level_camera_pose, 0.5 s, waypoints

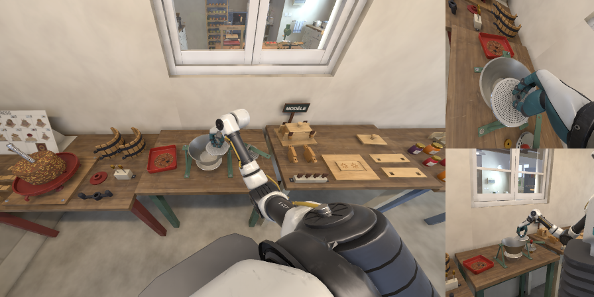R -29 545 542, 0 100 -1, -78 0 62, 9, tips 14 33 124, 27 57 126, 5 57 125, -10 42 56, -22 42 51. Base. Head -29 47. Camera 760, 0 73 69, 100 0 0
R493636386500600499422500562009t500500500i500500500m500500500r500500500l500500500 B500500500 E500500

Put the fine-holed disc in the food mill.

R479654394500600500415500552000t505525490i494484493m500489495r500501499
